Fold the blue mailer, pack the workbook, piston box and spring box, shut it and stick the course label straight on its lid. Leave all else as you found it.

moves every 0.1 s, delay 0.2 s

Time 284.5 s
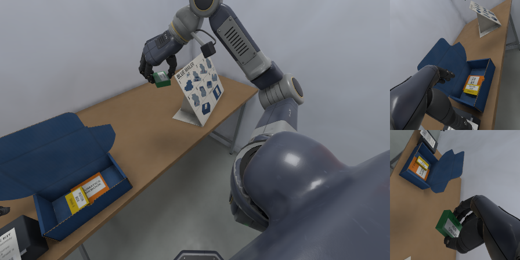C544 R474554365481589541409500459041t515517625i521573625m504573625r487566621l472569609e562555342 L405584260500597526499526403096t515512623i521395624m504393626r487393622l472396603e399594166 E456544

R501519499e499519500 L501519499e499519501
R500517499e499518500 L501517499e498518501
R500511499e498514501 L501512499e495512501
hold
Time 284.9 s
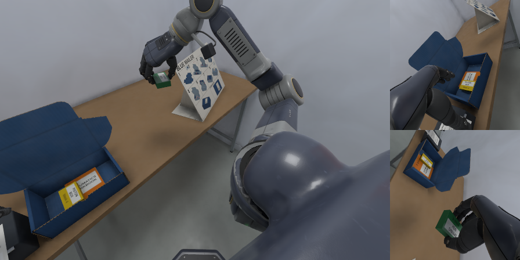C544 R474554365481589541409500459041t515517625i521573625m504573625r487566621l472569609e562556342 L405584260500597526499526403096t515512623i521395624m504393626r487393622l472396603e399596166 E456544

R501500499
hold
hold
hold
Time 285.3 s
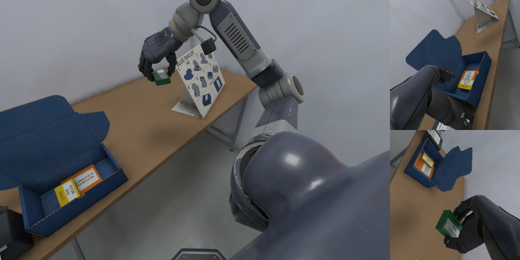C544 R474552365481589541409500459041t515517625i521573625m504573625r487566621l472569609e562555342 L405582260500597526499526403096t515512623i521395624m504393626r487393622l472396603e398594166 E456544

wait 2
E502500
E517501
E545501
E578501
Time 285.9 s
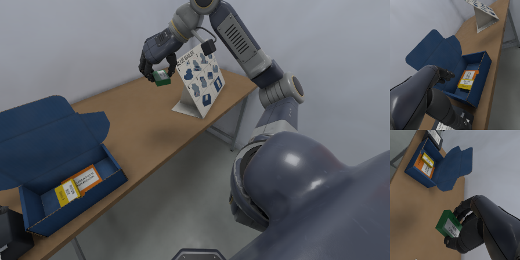C544 R475553365481589541409500459041t515517625i521573625m504573625r487566621l472569609e563555342 L406583260501597526498526403096t515512623i521395624m504393626r487393622l472396603e397594167 E456544

E608502
E628502
E635502
E629502
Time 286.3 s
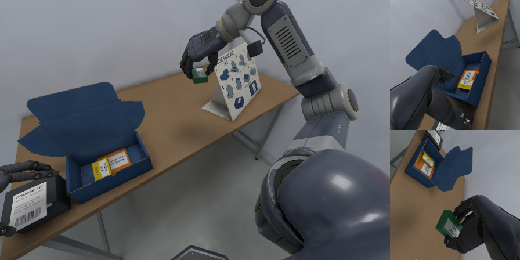C545 R523552366497589545400500493041t515517625i521573625m504573625r487566621l472569609e598555314 L422582292509597524465526410096t515512623i521395624m504393626r487393622l472396603e383594207 E476545

E609502
E578502
hold
hold
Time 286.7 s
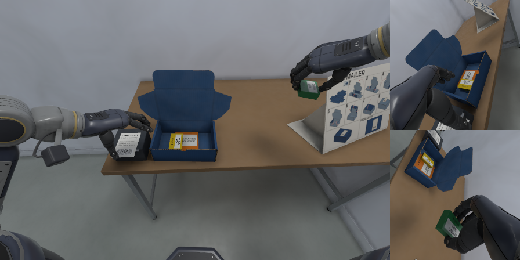C545 R591552335521589540411500546041t515517625i521573625m504573625r487566621l472569609e628555252 L466582324520597516423526441096t515512623i521395624m504393626r487393622l472396603e389594272 E508545

hold
hold
hold
hold
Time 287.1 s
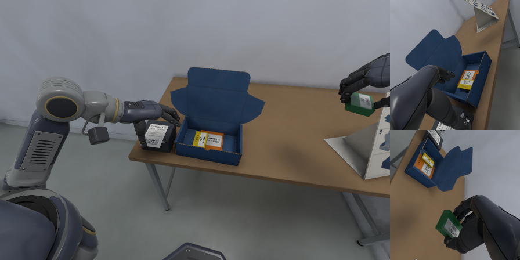C545 R602552326525589538416500555041t515517625i521573625m504573625r487566621l472569609e630555239 L476582327522597514418526449096t515512623i521395624m504393626r487393622l472396603e394594283 E513545

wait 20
R480509503501497500500
R460519507502495499500
R453523509502494498500e498509514
R453523508502494499500e498508513
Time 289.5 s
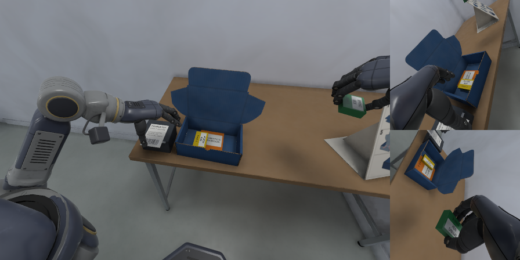C545 R591558328524588541414500550041t515517625i521573625m504573625r487566621l472569609e630558242 L476582327522597514418526449096t515512623i521395624m504393626r487393622l472396603e394594283 E513545

R454522507503493500500e497509516
R454522508503493499500t501513498i500492499 L500499499
R454522508503494499500t502515497i500492498
R454522508502494500500t501513498m499496499
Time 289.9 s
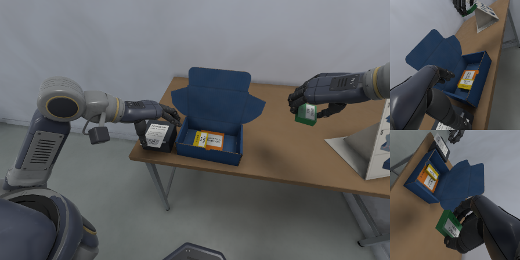C545 R570568332521586546409500542041t515517625i521572626m504573625r487566621l472569609e628560249 L476582327522597514418526449096t515512623i521395624m504393626r487393622l472396603e394593283 E513545

R455522508502494499500t501514497e491504524
R455522508503493499500t501514497i500491498m500495499e489503525
R455523508503493500500e486504527
R455523508502494500500
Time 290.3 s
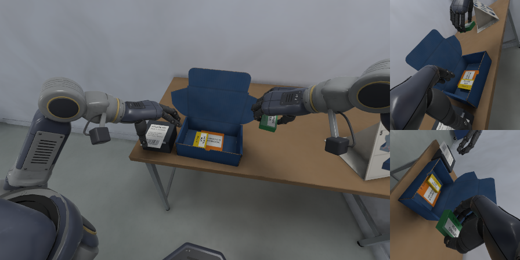C545 R552578336518585550406500534040t515518624i521573625m503573625r487566621l472569609e624563260 L476583327522597514418526449096t515512623i521395624m504393626r487393622l472396603e394594283 E513545

R455522508503494499500
R457524508503494499500
R467530509500495500500
R479536510497497501500e487515514
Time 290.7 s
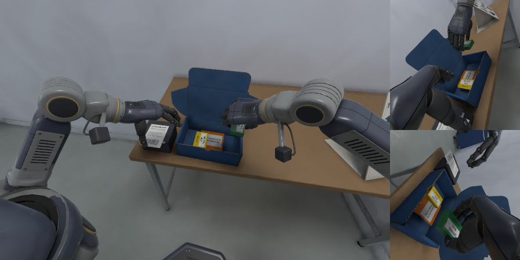C545 R530590341514583554403500524040t515518624i521573625m504573625r487566621l472569609e616566273 L477582327522597514418526449096t515512623i521395624m504393626r487393622l472396603e394594283 E513545

R491539510496498502500
R500540510495499502500
R504540510494500502500
R504539508494500501500t500510499i500494499m500496499
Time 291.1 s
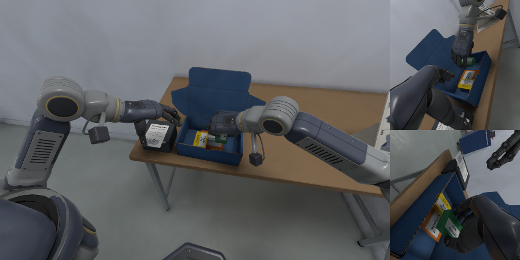C545 R526605345511586549402500522040t515518624i521573625m504573625r487566621l472569609e611574277 L476582327522597514418526449096t515512623i521395624m504393626r487393622l472396603e394593283 E513545

R502529504e497511499
R500517501
R501508499
hold
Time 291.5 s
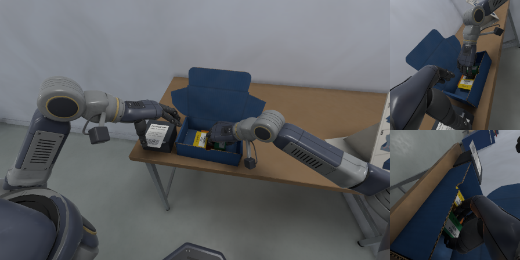C545 R527619347510589545402501522041t515517624i521573625m504573625r487566621l472569609e610580276 L476582327522597514418526449096t515512623i521395624m504393626r487393622l472396603e394594283 E513545

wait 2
Rt500509499m500497499
Rt500504500i500497500m500498500
Rt500499500i500501500m500501500
Rt500498500i500502500m500502500r500502500l500502500
Rt500498500i500503500m500503500r500504500l500504500
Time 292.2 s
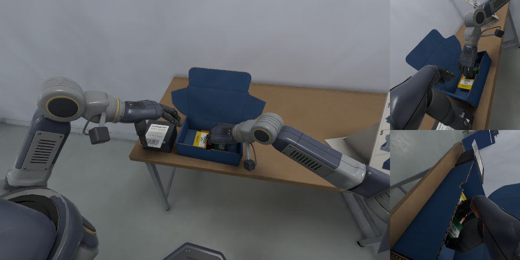C545 R527619347510589545402500522042t515517625i521573625m504573626r487566621l472569609e610581276 L477582327522597514418526449096t515512623i521395624m504393626r487393622l472396603e394594283 E513545

R500500499t500497500i500505500m500504500r500505500l500505500
Rt500495500i500508500m500507500r500511500l500512500
Rt500497500i500509500r500512500
Ri500508500l500508500
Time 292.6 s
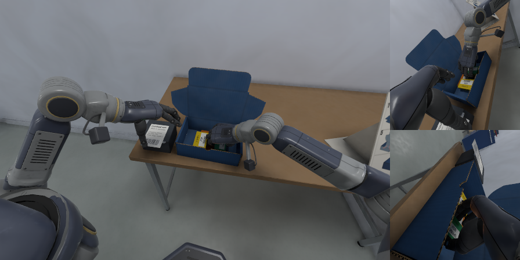C545 R527619347510589545402500522048t515514625i521576625m504577626r487571622l472573610e610581276 L476582327522597514418526449096t515512623i521395624m504393626r487393622l472396603e394594283 E513545

Ri501506500l500504500
hold
Rr500501500
Rt500501500i501501501
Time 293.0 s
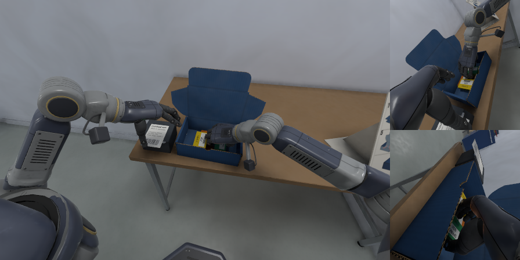C545 R527619347510589545402500522057t515511625i521585625m504582626r487582621l472584610e610581276 L476582327522597514418526449096t515512623i521395624m504393626r487393622l472396603e394594283 E513545

R500500499i500500501
Ri500499501
Ri500499500
hold
Ri501499500
Ri501498500
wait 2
R501500499499500500500i500497500
Ri500497499
hold
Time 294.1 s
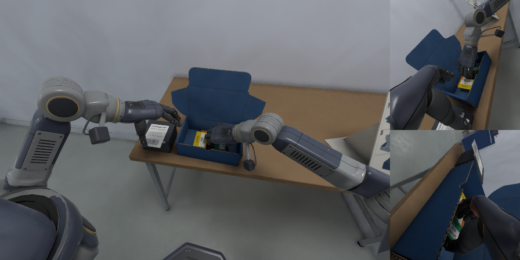C545 R527619347510589544402500522056t515512625i521583626m504582626r487582621l472584610e610581276 L476582327522597514418526449096t515512623i521395624m504393626r487393622l472396603e394594283 E513545

hold
R500500499
hold
hold
hold
Ri500500501
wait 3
Ri501501500
hold
Ri501502500
hold
Ri500502500
hold
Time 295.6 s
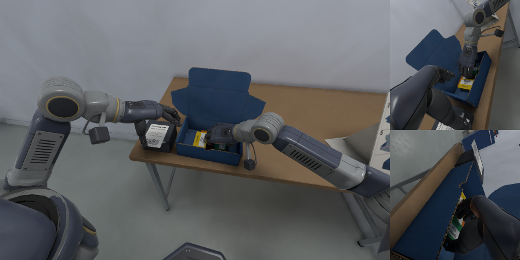C545 R527619347510589544402500522055t515512625i521582625m504582626r487582621l472584610e610581276 L476582327522597514418526449096t515512623i521395624m504393626r487393622l472396603e394594283 E513545

Ri500502500
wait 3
Ri500502500
hold
Ri501503500
hold
hold
R500488499 L505484511499493501500t500486502i500508501m500509500r500508500l500507504
R500477499t500496500i500506500m500504500r500504500l500504500 L509468523498486502500t500483502i500512501m500512500r500512500l500510505
R499474499500500502500t500495500i500504500m500505500r500505500l501503500 L512463526499483502500t500484501i500513501m500511500l500510505
R498477496499499505500i499502500l500503499 L512463525499483501500t500489500i500511500m500511500r500511500l500511503
R497481494497498509500 L512462525499483501500t500489500i500511500m500512500r500511500l500511502e511448527
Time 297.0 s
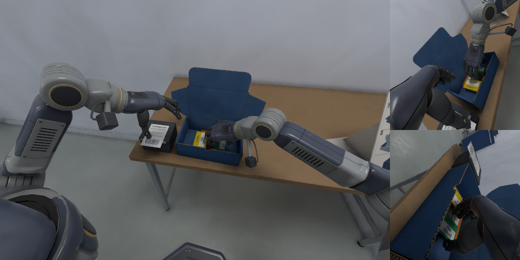C545 R527613347510589544402500522060t515510625i522586625m504584626r487584622l472587610e610578277 L479573334518597514425523438080t515499625i521405626m504403626r487403622l472404607e395578295 E513545

R496486494494497514500 L512463525499483501500t500487500i500510500m500512500r500511500l500512501e515448524
R495488494494496516500l500501500 L513466525499484502500t500488500i500511500m500512500r500511500l500512500e520452521
R495489493494496516500 L514468526499484502500t500491500i500512500m500512500r500512500l500511500e528461523
R494489492494496516500 L516472527498485500500t500491500i500512500m500512500r500512500l500505500e536475526
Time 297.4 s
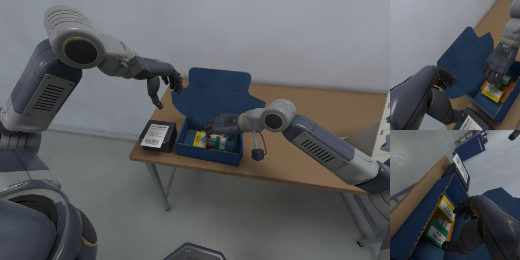C545 R524606345493592538403485519065t515507625i521587625m504587626r487587621l472588609e611582275 L484557346512598516443520420052t515485625i521418626m504417626r487415622l472419609e401556306 E513545

R494489493494496516500 L520476528498486499500t500500499i500502499m500501499l500502500e540483526
R494490493494496516500 L524481530498487498500t501493498i500504499m500502499r500507499l500503500e541486523
R495490493494496515500 L529486532497489497500t500501500i500502500m500501500e540485518
R497493495496498509500 L531490533497490497500t500495500i500506500m500504500r500502500e539484514
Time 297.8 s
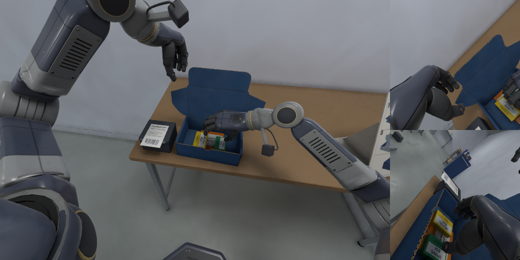C545 R520601341468591528408463515065t515507625i521587625m504587626r487587621l472589609e609591271 L491546359509599514463516409035t515477624i521428625m504427625r487428622l472427609e418546316 E513545

L530492531498491497500t500491499i500506499m500504500e537486511
L518495518499494498500t500499500i500501500
R500500499 L505499505t500499500i500501500m500501500
Lt500505501i500497501m500501500
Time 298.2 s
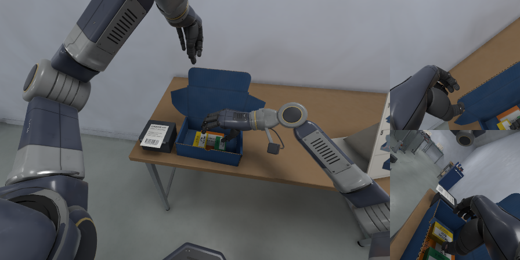C545 R519599340457588523413454515065t515507625i521587625m504587626r487587621l472589609e608593270 L505541373511599510478512403022t515470623i521435625m504431625r487431622l472429609e432540321 E513545

hold
hold
Lt500501500
L501500499
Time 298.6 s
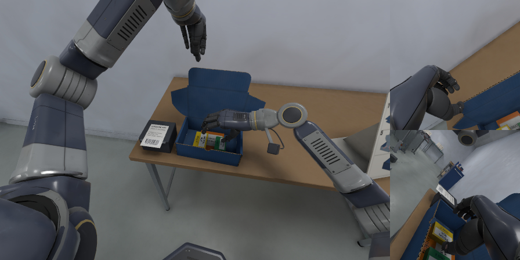C545 R519599340458588523413454515065t515507625i521587625m504587626r487587621l472589609e608593271 L505541373511599511478513403027t515474624i521432626m504432625r487431622l472429609e433540321 E513545

R500500499
hold
hold
hold
Le504507503
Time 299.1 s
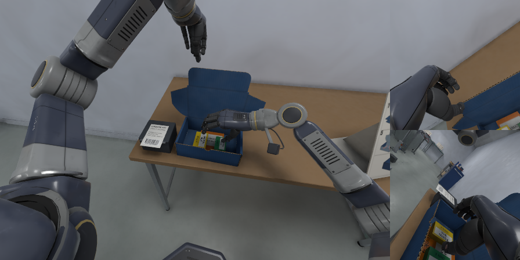C545 R519599340458588523412454515065t515507625i521587625m504587626r487587621l472589609e608593271 L505542373511599511478513403028t515475624i521432626m504432625r487431622l472429609e433540321 E513545

Le511517507
Le520523510
Le521525509
Le524523508
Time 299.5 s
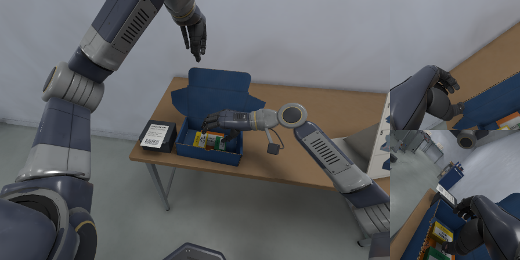C545 R519599340458588523412454515065t515507625i521587625m504587626r487587621l472589609e608593271 L505541373512599511478513403028t515475624i521432626m504432625r487431622l472429609e437546324 E513545

Le525522506
L500500498e517516503
Le507506501
hold
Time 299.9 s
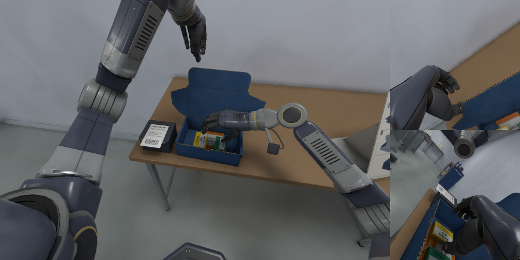C545 R519598340458588523413454515065t515507625i521587625m504587626r487587621l472589609e608593271 L505541373512599511478513403028t515475624i521432626m504432625r487431622l472429609e446554326 E513545

hold
R500500499
R500501499 L500500499t500499500i500501500m500501500r500501500l500501500
R498512504 L499507499t500496499i500503499m499500500
R495526509e492511501 L498517499t500499500i500502500m500501500r500502500l500502500
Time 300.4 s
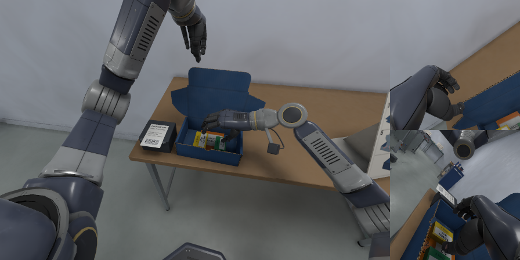C545 R519599340458588523413454515065t515507625i521587625m504587626r487587621l472589609e608593270 L505542373511599511478513403028t515475624i521432626m504432625r487431622l472430609e447555326 E513545

R495529509e492512500 L498520500t500498500i500502500m499500500r500503500l501503500
R497523505e493511499 L499519500t500493498i500504499m500502499
R499517501e495509497 L500517499t500500501i500501500m500501500
R499514499e497507497 L500515498t500498499i500502499
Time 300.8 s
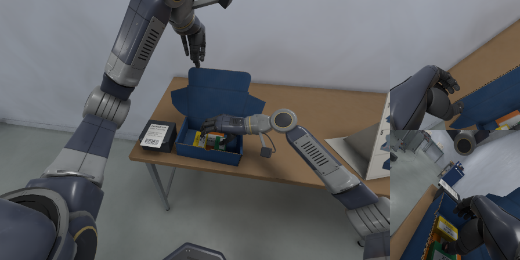C546 R517610343458588523413454515065t515507625i521587625m504587626r487587621l472589609e605598270 L504550373511599511478513403022t515471624i521435625m504433625r487434622l473433609e445562326 E513545

R499512499 L500510498t501492498i500505499m500502500
R498511500t502496500 Lt500501500i500499500m500499500
Rt503493500 L499501502t500496500i500501500m500501500
Rt503492500 Lt499505502i500498501m500500501r500502500l500502500
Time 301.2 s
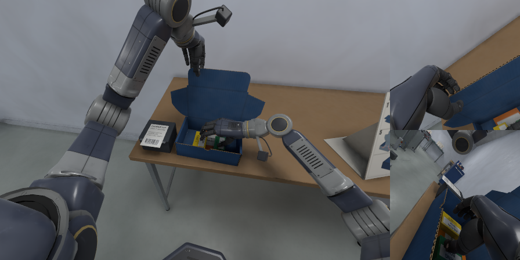C545 R518612344458588524412454515060t513512624i521587625m504587626r487587621l472589609e605599271 L504554373511599511478513403014t516466622i521439624m504434625r487435622l473433609e443566327 E513545

Rt503490501 L499500500t500501501i500501501m500504501
Rt503489501 Lt500501500i500499500m500499500r500502500
Rt504488501 Lt501492498i500504499m500502499
Lt500499500i500501500m500501500r500503500l500503500
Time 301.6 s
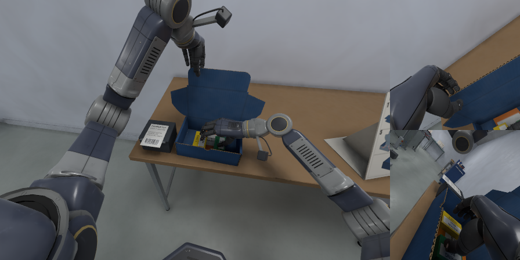C545 R518612344459588523412455515060t514512624i521587625m504587626r487587621l472589609e605598271 L504554374511599511478513403017t515469624i521438625m504436626r487436622l473435609e443566327 E513545

Rt504487500 Lt500495499i500503500m500504500
Rt505486500 Lt499502502i500501501m500504501
Rt505486500 Lt500497499i500502499m500501499
Rt505485500 Lt500502501i500501500m500502500
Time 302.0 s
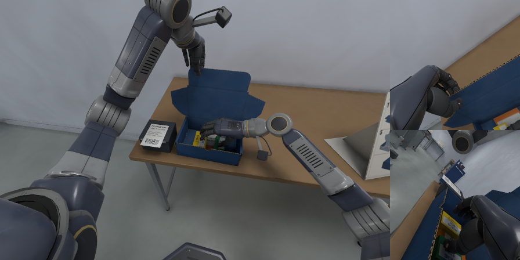C545 R518611344459588523412455515061t514511624i521587625m504587626r487587621l472589609e605598271 L504554374511599511478513403010t515464623i521440625m504438625r487439622l473438609e443566327 E513545

Rt505484500
Rt505484499 Lt499501501r500503500l500503500
Rt505483499 Lt500499500
Lt500492498i500503499m500502499
Rt506482499 Lt500499500i500499500m500501500
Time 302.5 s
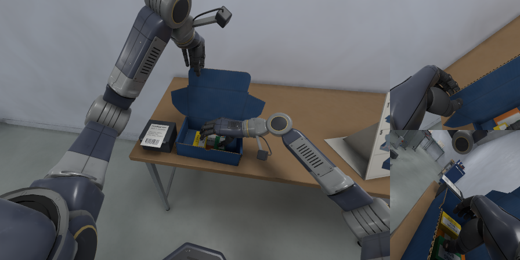C545 R518611344459588524412455515062t514510625i521587625m504587626r487587621l472589609e605598271 L504554374511599511478513403010t515465624i521441625m504440625r487441622l473439609e444566327 E513545

Lt501493498i500503499m500502499
Rt506482498 Lt501488496i499506498m500503499
Rt506482498 Lt500502501i500499501m500501501
Rt506481498 Lt500502501i500499501m500499501r500503500l500503500
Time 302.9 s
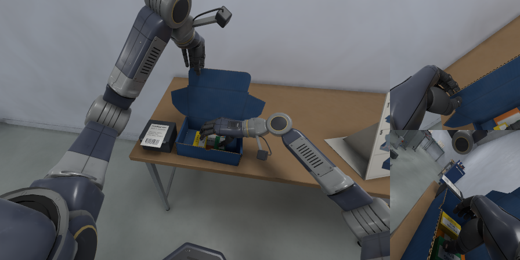C545 R517611344459588524412455515063t514509625i521587625m504587626r487587621l472589609e605598271 L505554374511599511478513403002t516460623i521443624m504442625r487442622l473441609e444566327 E513545

Rt506481498 Lt500496498i500502499m500501499
Lt501490496i500506498m500504498r500500499l500499500
Rt506482498 Lr500503499l500502500
Rt507483498 Lt501486495i499508498m500504499
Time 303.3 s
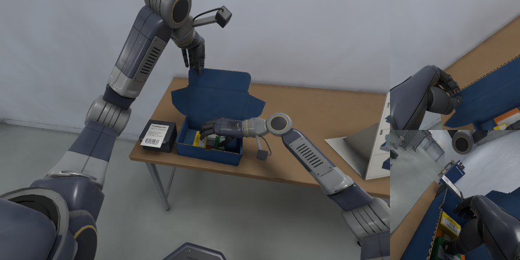C545 R517611344459588524412455515064t514508624i521587625m504587626r487587621l472589609e605598271 L505554373511599511478513403000t516459623i521444624m504443624r487444622l473443609e444566327 E513545

Rt507484498 Lt501485494i499508497r501503499l500503500
Rt507485498 Lr501503499
Rt507486498 Lt502485494m501504498l500501500
Rt508486499
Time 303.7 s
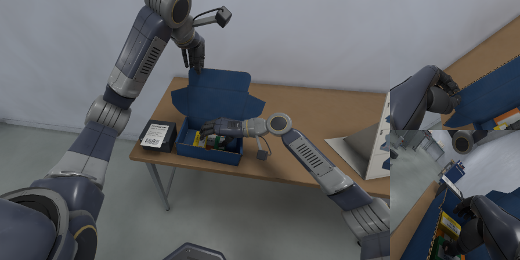C545 R517611344459588524412455515064t515509623i521587625m504587626r487587621l472589609e605598271 L504554373511599511478513403000t515458623i520445624m504444625r488444622l472445609e444566327 E513545

Rt508487499
R499510498t508488499
hold
Rt507487499
L499500497506500498500
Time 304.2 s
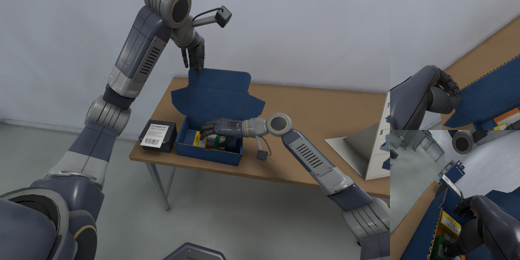C545 R518612344459588524412455514063t516509622i521587625m504587626r487587621l472589609e605598271 L504554373511599511478513403000t516458623i520445624m504444624r488444622l472446609e443566326 E513545

L498502493513500497500
L498502491516500496500
L498503491517500496500
L498504491517500496500
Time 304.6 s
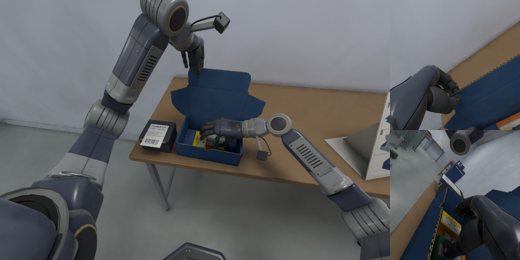C545 R518612344459588524412455514063t515509621i521587625m504587626r487587621l472589609e605599271 L504555372515595527479530407000t516457623i521444625m504444624r488444622l472446609e439572325 E513545

L498505491517500496500
L498507490517499496500
L497509489516499496500e485528485
L497511489516500496500t501488495i500510496m500506497r500505498e484530482
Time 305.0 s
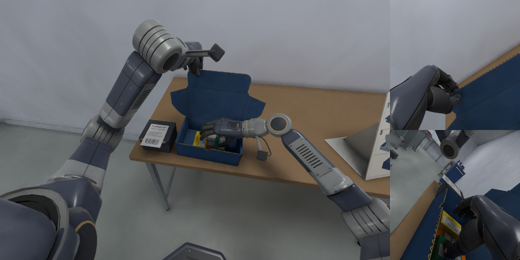C545 R518612344459588524412455514063t515509621i521587625m504587626r487587621l472589609e605599271 L503555368521583552482555419000t516456622i521443625m504443625r488443622l472446609e433584321 E513545

L497514490516500496500
L498518490516500497500
Rt507487500 L498522491515499497500
L498527493515499496500t501489496i499511496m500506498r501505498
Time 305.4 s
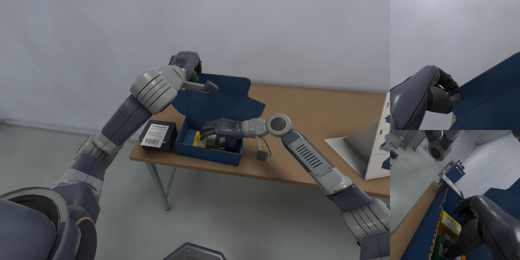C545 R518612345458588524412455514063t515509621i521587625m504587626r487587621l472589609e605599271 L502557364525567570485574434000t516454621i521442625m504442625r487442623l472446609e427598312 E513545

L498531496514500496500
Rt507487500 L499534499513500497500e499547441
Rt506487500 L499533501514499496500e507543436
L500530503513499496500t501489495r501505498e517538435
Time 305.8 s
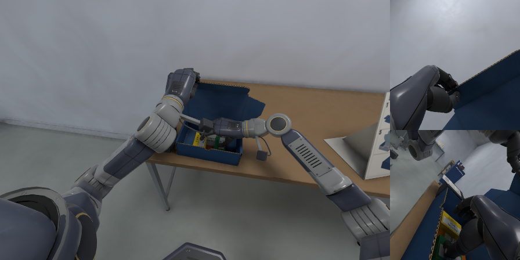C545 R518612345458588524412454514063t515509621i521587625m504587626r487587621l472589609e605599272 L501564361529546584489589455000t516453621i521440626m504440626r487440623l472446609e425618291 E513545

L501528506512499497500t501487494i499510497e528531439
L502522506507500499500e523518460
Rt505487500 Lt502484492i499509497r500503499
hold
